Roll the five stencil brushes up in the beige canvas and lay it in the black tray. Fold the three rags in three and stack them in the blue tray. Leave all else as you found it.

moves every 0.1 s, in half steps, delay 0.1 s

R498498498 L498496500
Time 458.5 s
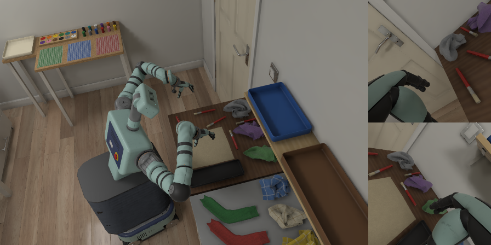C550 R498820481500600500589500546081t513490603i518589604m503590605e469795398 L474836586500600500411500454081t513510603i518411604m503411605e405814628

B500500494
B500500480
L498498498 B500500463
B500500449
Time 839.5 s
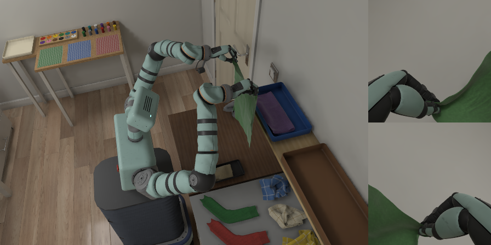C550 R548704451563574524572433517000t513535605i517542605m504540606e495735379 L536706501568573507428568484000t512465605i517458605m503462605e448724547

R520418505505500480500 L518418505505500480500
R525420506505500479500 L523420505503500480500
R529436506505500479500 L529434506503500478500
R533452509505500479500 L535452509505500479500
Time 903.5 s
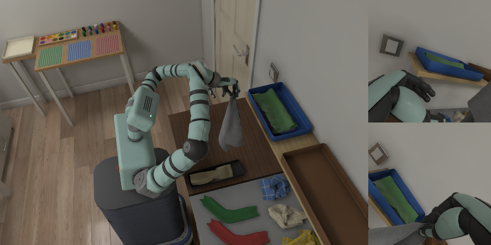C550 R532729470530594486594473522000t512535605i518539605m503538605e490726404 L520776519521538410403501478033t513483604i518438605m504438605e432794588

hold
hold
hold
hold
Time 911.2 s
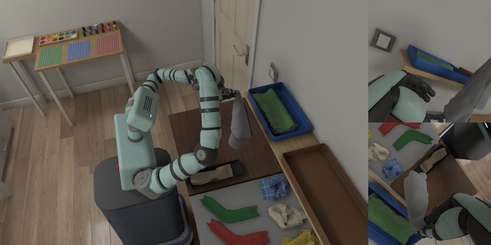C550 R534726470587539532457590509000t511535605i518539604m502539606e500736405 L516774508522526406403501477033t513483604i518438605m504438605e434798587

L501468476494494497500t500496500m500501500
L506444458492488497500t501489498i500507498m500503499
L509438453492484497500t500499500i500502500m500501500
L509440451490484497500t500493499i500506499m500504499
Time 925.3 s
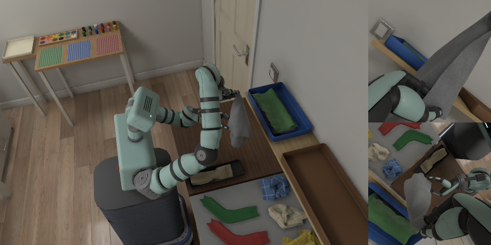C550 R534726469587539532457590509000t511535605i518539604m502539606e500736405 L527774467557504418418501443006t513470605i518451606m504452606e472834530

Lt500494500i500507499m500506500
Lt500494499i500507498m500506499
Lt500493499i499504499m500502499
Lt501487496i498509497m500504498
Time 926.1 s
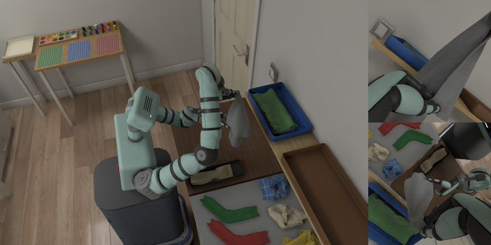C550 R534726469587539532457590509000t511535605i518539604m502539606e500736405 L527774467557504418418501443000t513463605i519457606m504459605e472834530

hold
hold
hold
hold
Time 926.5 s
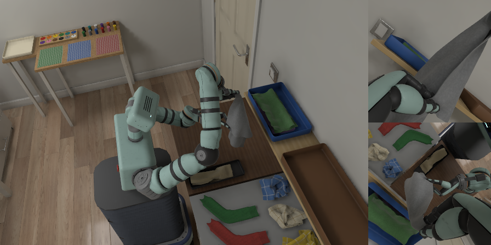C550 R534726469587539532457590509000t511535605i518539604m502539606e500736405 L527774467557504418418501443000t512463605i518457606m503460606e472834530

hold
hold
hold
hold
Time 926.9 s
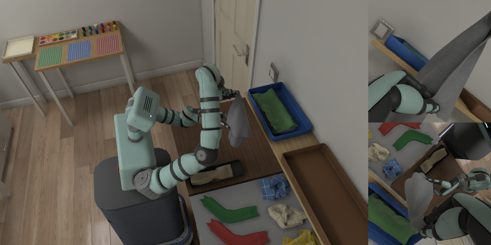C550 R534726469587539532457590509000t511535605i518539604m502539606e500736405 L527774467557504418418501443000t512463605i518457606m503460606e472834530

hold
R496496497510510503500 L497494506504502503500
R497498495517520507500 L496492512510504503500
R497498493521524509500 L498490514512506502500
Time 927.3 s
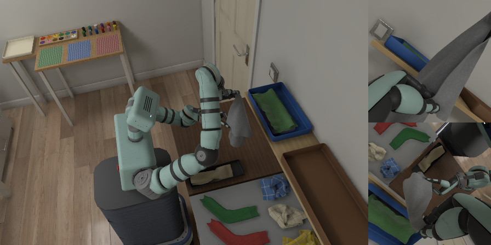C550 R534726469587539529456588516000t511535605i518539604m502539606e500736405 L527774468556506418417501444000t512463605i518457606m503460606e472833531

R497498493521524509500 L498490512512506504500
R499498494521526509500 L496488512512504504500
R499498494521526509500 L496488514512504504500
R497498493521524509500 L498488514512506504500
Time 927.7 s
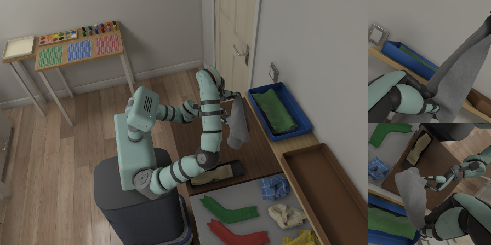C550 R534726467589541518455581538000t512535605i518539604m503539606e500737402 L527773471553515416415504447000t512463605i518456606m503460605e474829535

R497498493521524509500 L498486514512506504500
R499498494521524509500 L498484514512504504500
R499498492523524509500 L498484512512504502500
R499498492523524511500 L498484512510506501500
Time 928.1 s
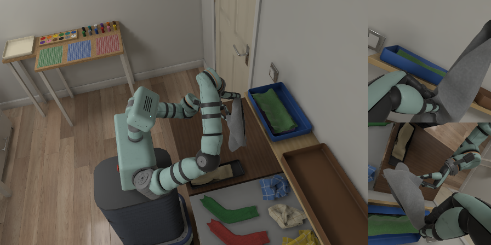C550 R535726466589545509459570558000t512535605i518539604m503539606e500737399 L527771474549524416413506451000t512463605i518456606m503461605e476824539

R499498492521526511500 L498484514510506503500
R499498494519526509500 L498484514512506504500
R499498494521524509500 L498484514512504504500
R499498492521524509500 L498482512512504504500
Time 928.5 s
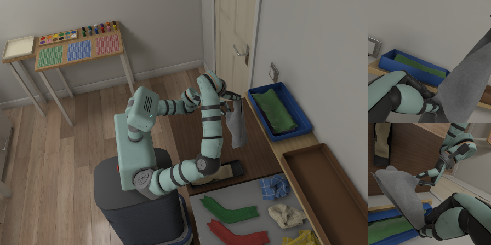C550 R535727464585552499468554578000t512535605i518539605m503538606e500737395 L527768477545533417411508456000t512462605i518456606m503461605e477817544

R499498492521524509500 L500482512512506502500
R501498492523524509500 L498482514514504500500
R501498490525522510500 L498480514518500501500
R501498490525522510500 L498478514518500499500
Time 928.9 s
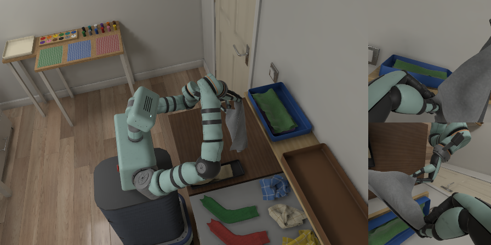C550 R535727462581558493479540589000t512535605i519540605m503538606e500738392 L528765480542541419410511459000t512462605i518456606m503461605e478812547

R501498490525522510500 L498476514519502497500
R501500490525522508500 L500474514518502499500
R503500490525522508500 L500472514518500499500
R505500491525522510500 L500472514519500497500
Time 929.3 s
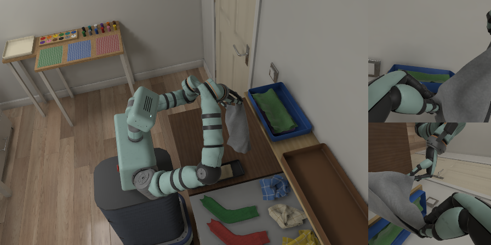C550 R536728460576565492493521598000t512535605i519540605m503538606e500739388 L528761484542551425409518462000t512462605i518456606m503461605e479804550

R506498489525522510500 L500472514519500497500
R504498488525522510500 L500472514518500499500
R503500490525524510500 L500472514518500499500
R505500491525524510500 L500472514518500499500
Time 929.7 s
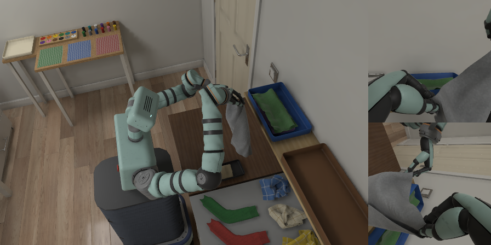C550 R538729458569572492509502600000t512535605i519540605m503538606e500741383 L529755487543561433410525465000t512462605i518456606m503461605e480795552

R505500491525522510500 L500472512518502499500
R503500490525522508500 L502472512519502497500
R505498491525522508500 L500472512519500497500
R503500492525522510500 L500474512518500499500
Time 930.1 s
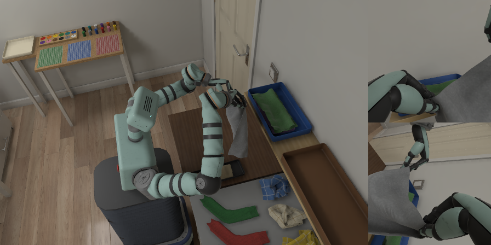C550 R539730456563577495527484595000t512535605i519540605m503538606e500742379 L530750490543569442410531470000t512462605i518456606m503461605e480787553

R503500492525522510500 L501476510518500499500
R503500494525520510500 L501478510519498497500
R503500492527516512500 L499478510519494497500
R503500492529514512500 L499478508516494498500e503476490
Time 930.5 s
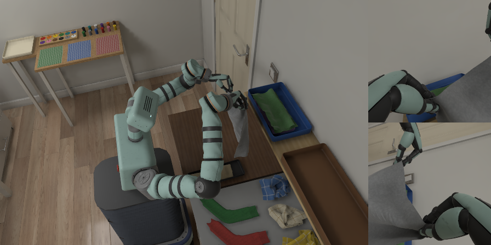C550 R541730454555583503545467583000t512535605i519540605m503538606e499743374 L531745494546577455411537473000t512462605i518457606m503462605e479778553

R503500492529516510500 L499480506516494498500
R505498493527516510500 L501480508519494497500
R503500494527514512500e494504483 L501480510519494497500
R503500494529514512500 L499480508518494499500
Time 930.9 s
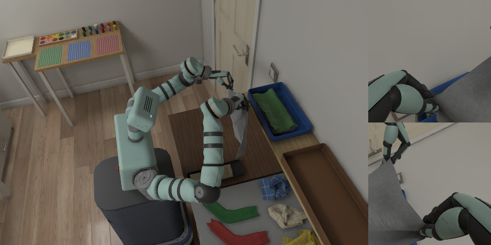C550 R542731453549586515557456569000t512535605i519540605m503538606e498745370 L532742496549581468413542475000t512462605i518457606m503462605e479772552

R503500494529516510500 L499480506518494499500
R503500492527516510500 L499482506519494497500
R503500494527514512500 L499482508517494496500
R503502496529514512500 L499482508517492496500
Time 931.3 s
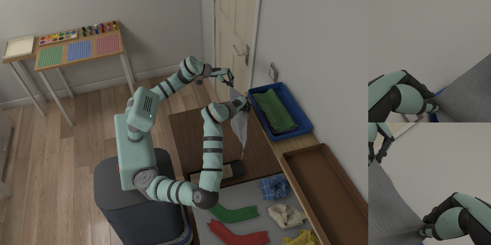C550 R543732452544585528568448551000t512535605i519540605m503538606e497746367 L532738498551584481415547477000t512462605i518457606m503462605e479766551

R503502494529516512500 L499482506518494499500
R503500496527516512500 L501484506518494499500
R503500496527516510500 L499484506519494497500
R503502496529516510500 L499484506519494497500
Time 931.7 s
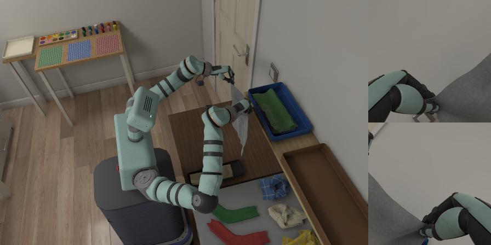C550 R544733452541582541578445531000t512535605i519540605m503538606e496748364 L533735500553585496417551480000t512462605i518457606m503462605e478762549

R502500498527514510500 L499484504516494498500
R500500500515508506500 L500490502510496499500
R498498500
L496498501
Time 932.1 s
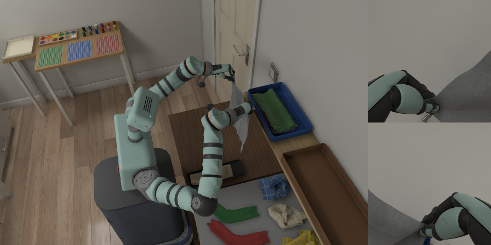C550 R545733451540578548582446519000t512535605i519540605m503538606e496749363 L534733500554584504418553481000t512462605i518457606m503462605e478759547

hold
hold
hold
R496496501
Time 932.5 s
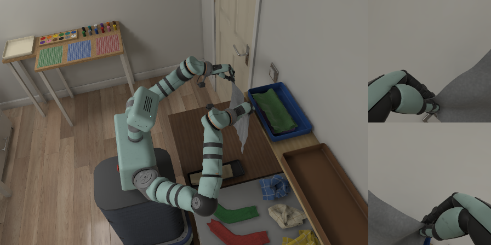C550 R545733452540578548582446519000t512535605i519540605m503538606e496749362 L533734500554584504418553481000t512462605i518457606m503462605e478759547

R495496503
hold
hold
hold
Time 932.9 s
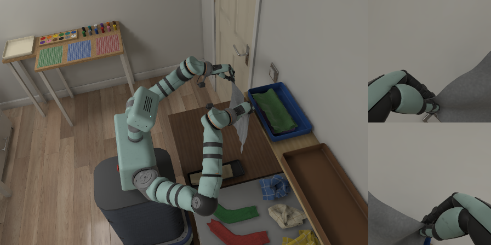C550 R545733452540578548582446519000t512535605i519540605m503538606e496749363 L533734500554584504418553481000t512462605i518457606m503462605e478759547

hold
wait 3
R498470500503500494500 L496472501501500494500e505502491
R498440498506498489500 L495446503504500486500
R496430497508498487500 L495436503504500484500
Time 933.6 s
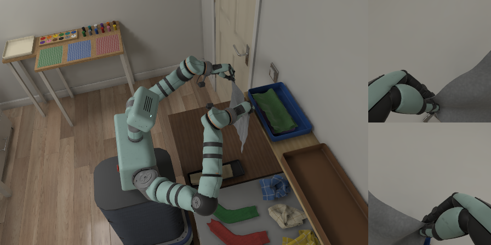C550 R545731452541577549581445519000t512535605i519540605m503538606e496748363 L534731500555583504419555481000t512462605i518457606m503462605e478759546

R496432499508498485500 L495436503502500484500
R500434500508496485500 L497438504504500484500
R502434500508498485500 L500438502504500484500
R504436501507500483500 L502438502505500482500
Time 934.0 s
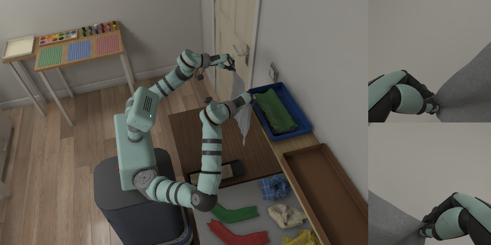C550 R546714451548569554574435517000t512535605i519540605m503538606e496745367 L534716501565576507426565484000t512463605i518457606m503462605e478753542

R504436501505500482500 L504438503503500482500
R504436503505500482500 L504438503503500480500
R506436503505500480500 L506438503505500480500
R508438503505500480500 L508438503505500480500
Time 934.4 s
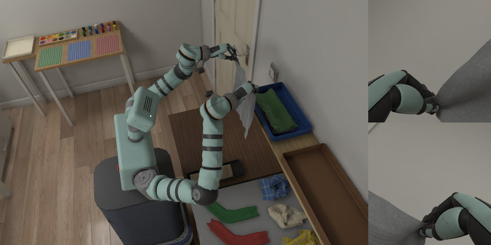C550 R548700452556560557565425515000t512535605i519540605m503538606e497742371 L536702502574566508435575485000t512463605i518457606m503462605e476748539

R508442503505500482500 L508442503505500482500
R503464505504500488500 L504464503502500488500
hold
hold
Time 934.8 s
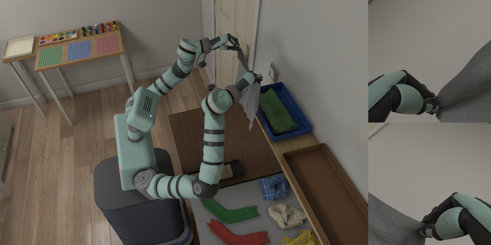C550 R550691452562553558557419513000t512535605i519540605m503538606e497741375 L538693502580559510442581487000t512463605i518457606m503462605e475745537

hold
hold
hold
hold
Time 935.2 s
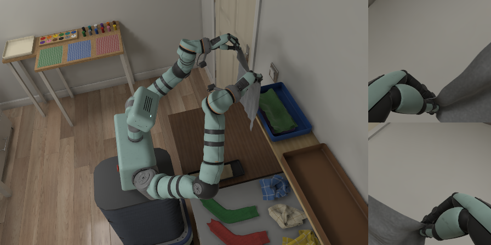C550 R550691452562553558557419513000t512535605i519540605m503538606e497741374 L538693502581558510443581487000t513463605i518457606m503462605e475745538

L494498501
hold
hold
hold
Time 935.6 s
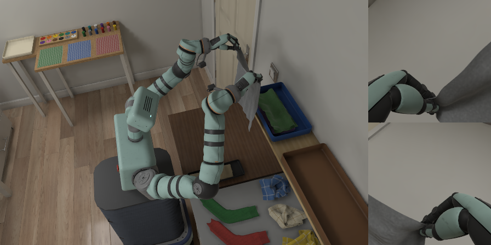C550 R550691452562553558557419513000t512535605i519540605m503538606e497741374 L538693502581558510443581487000t513463605i518457606m503462605e475745538

hold
hold
hold
hold
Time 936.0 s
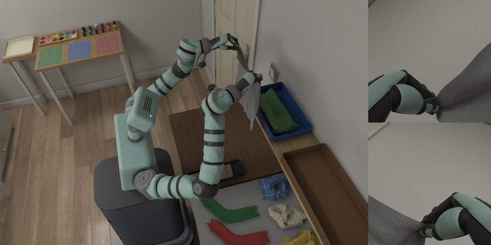C550 R550691452562553558557419513000t512535605i519540605m503538606e497741374 L538693502581558510443581487000t513463605i518457606m503462605e475745538

hold
hold
hold
hold
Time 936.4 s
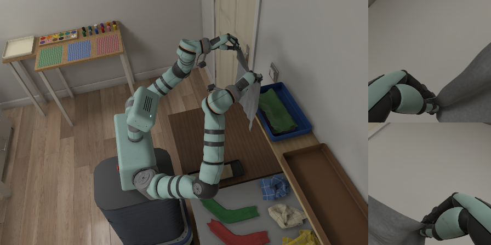C550 R550691452562553558557419513000t512535605i519540605m503538606e497741374 L538693502581558510443581487000t513463605i518457606m503463605e475745538

hold
hold
hold
hold
hold
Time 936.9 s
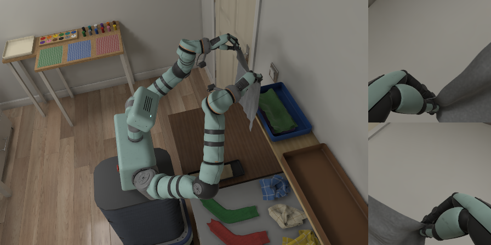C550 R550691452562553558557419513000t512535605i519540605m503538606e497741374 L538693502581558510443581487000t513463605i518457606m503463604e475745538

hold
hold
hold
hold
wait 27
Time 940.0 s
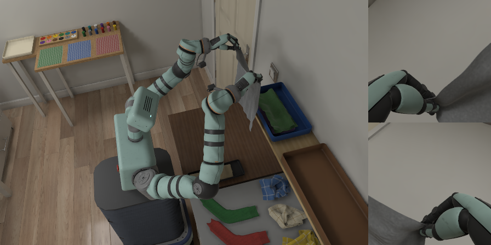C550 R550691452562553558557419513000t512535605i519540605m503538606e497741374 L538693502581558510443581487000t513463605i518457606m504463604e475745538

hold
hold
hold
hold
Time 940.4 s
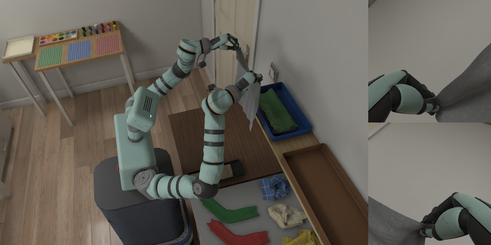C550 R550691452562553558557419513000t512535605i519540605m503538606e497741374 L538693502581558510443581487000t513463605i518457606m504463604e475745538

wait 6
R498492500500500498500 L500492502500500498500
R510472501499502492500 L510472501503500492500
R522452503500506484500 L522452501504500484500
R532454505501506482500 L532452505505500482500
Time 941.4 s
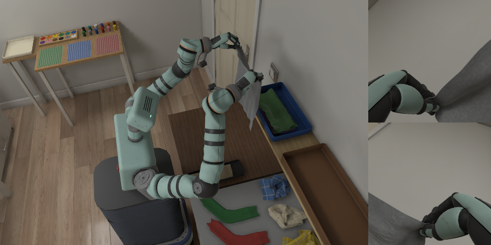C550 R551688452564551558555417513000t512535605i519540605m503538606e498740376 L539690502582556510445583488000t513463605i518457606m504463604e475744537

R539464508501506480500 L537464507505500482500
R549478509503504480500 L547478509503502480500
R557488510505502482500e514510526 L557488510503502480500
R563494511504502484500e512508528 L563494511505500482500
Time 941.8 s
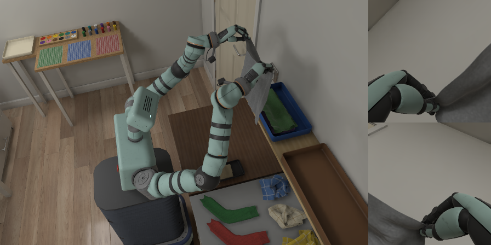C550 R560681453572542556544411510000t512535605i519540605m503538606e500740383 L548682503589545512456589490000t513463605i518457606m504463604e475742534

R565496513504500484500e517512537 L565498513504500484500
R563500513504500484500 L563502513502500486500
R561510513504500488500 L561510513502500488500
R555516510503500490500 L557516512502500488500
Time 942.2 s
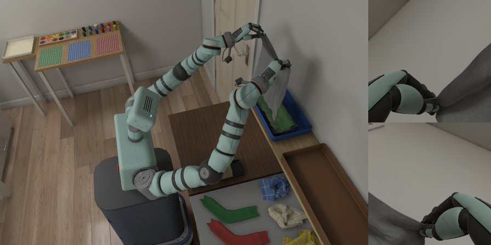C550 R576680456576532556534406508000t512535605i519540605m503538606e503742390 L564682506593535513466594493000t513463605i518457606m504463604e477744531

R551518509503502490500 L551520511501500490500
R545516511501502490500 L543518510501500492500
R537514509501500492500 L537514509503500492500
R529514508503500492500 L529512508501500492500
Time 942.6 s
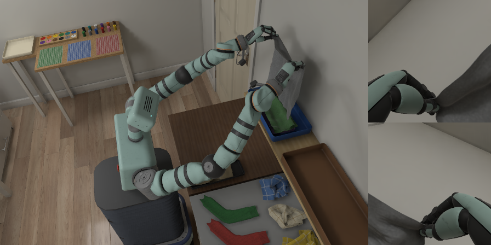C550 R588684458578526557527404506000t512535605i518540605m503538606e505745397 L576686508595528513472596494000t513463605i518457606m504463604e479746527

R525514508503500492500 L525514508501500492500
R523514507 L523514507
R521514507500500498500 L521514507501500496500
R516512504501500496500 L515512506
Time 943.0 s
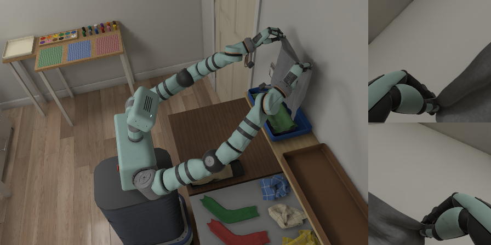C550 R596688460579521557523403505000t512535605i518540605m503538606e506746404 L584690510596524514477597495000t513463605i518457606m504463604e480747522

R510512503 L511512506500500498500
R505512505 L508512503
R503514505 L504512503
R502514502 L502512502
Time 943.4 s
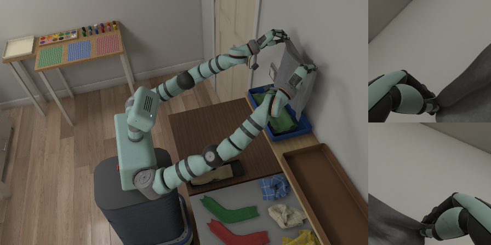C550 R600691461579520558521402504000t512535605i518540605m503538606e506746410 L588693511597522514478597496000t513463605i518457606m504463604e481747519

R500512502 L502512502
R498512502 L500512502
R496510501 L498510502
R494510499 L496510501
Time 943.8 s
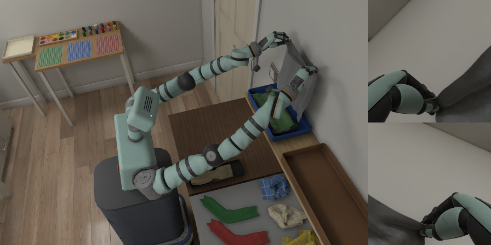C550 R602694461579520557521402504000t512535605i518540605m503538606e507748411 L590696511597522514478597495000t513463605i518457606m504463604e481749519

R492510499 L494510501
R492508501
hold
hold
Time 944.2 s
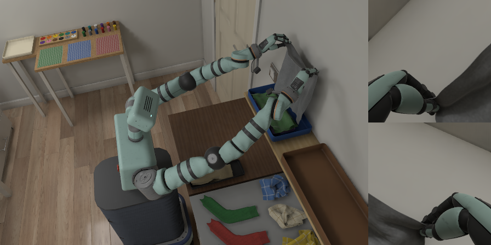C550 R603696462579520557521402504000t512535605i518540605m503538606e508750409 L590698511597522514478597495000t513463605i518457606m504463604e482751521

hold
hold
hold
hold
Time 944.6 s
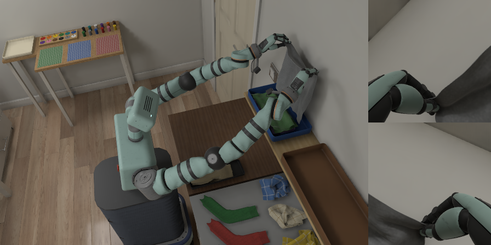C550 R603696462579520557521402504000t512535605i518540605m503538606e508750408 L590698511597522514478597495000t513463605i518457606m504463604e482751521

L492500501
hold
hold
hold
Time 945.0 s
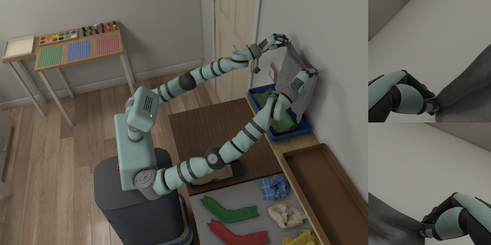C550 R603696462579520557521402504000t512535605i518540605m503538606e508750408 L590698511597522514478597495000t513463605i518457606m504463604e482751522

hold
hold
hold
hold
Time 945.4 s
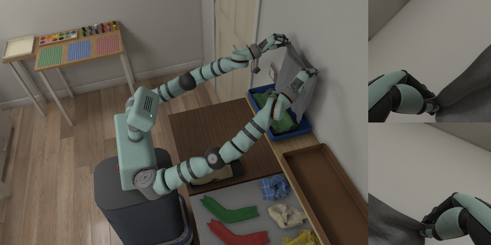C550 R603696461579520557521402504000t512535605i518540605m503538606e508750408 L590698511597522514478597495000t513463605i518457606m504463604e483751522

hold
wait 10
Re505510509
hold
Re506516513
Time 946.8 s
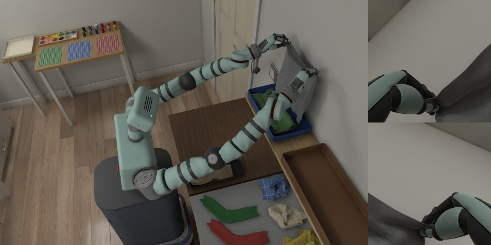C550 R602696462579520557521402504000t512535605i518540605m503538606e508750409 L590698511597522514478597495000t513463605i518457606m504463604e482751522

R490498499
R482498497500500502500e509518493 L484496500
R471498494499500504500e514522474 L472498496499500504500
R467500493499500506500 L468500495499500508500e500508528
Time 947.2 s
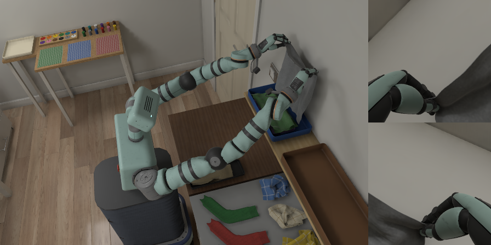C550 R602696461579521557522403505000t512535605i518540605m503538606e509753409 L589698511597522514478597495000t513463605i518457606m504463604e483752523

R468500495499498508500 L471498494497500508500e494500525
R468496495499498508500 L471494494497502506500
R470502496497498508500 L472502496499502508500
R474502496497498508500 L476500499499500510500
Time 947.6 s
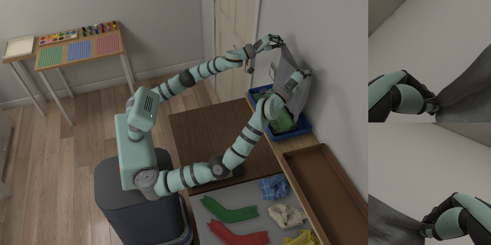C550 R595696460577526558528404506000t512535605i518540605m503538606e511757401 L583698510595528513472596494000t513463605i518457606m504463604e482753531

R478502497499498510500 L480500497499500510500
R478500497499500510500 L480498495497500510500
R478498497497500510500 L479498495497500510500
R477500495497500510500 L476500497499500510500
